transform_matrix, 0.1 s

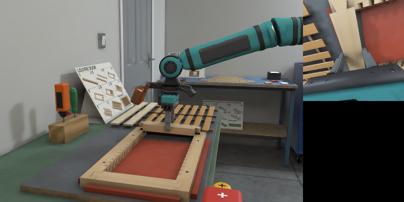R 679 -52 74, 2 -1 -100, 18 98 0, 49. Camera 662 1038 387, 8 -98 -20, -100 -8 0
matrix: -0.983 0.183 0.024 0.679 0.183 0.983 -0.009 -0.052 -0.025 -0.005 -1.000 0.074; gripper: 0.049

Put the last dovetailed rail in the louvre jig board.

matrix: -0.983 0.183 0.006 0.680 0.183 0.983 -0.006 -0.052 -0.007 -0.005 -1.000 0.071; gripper: 0.040
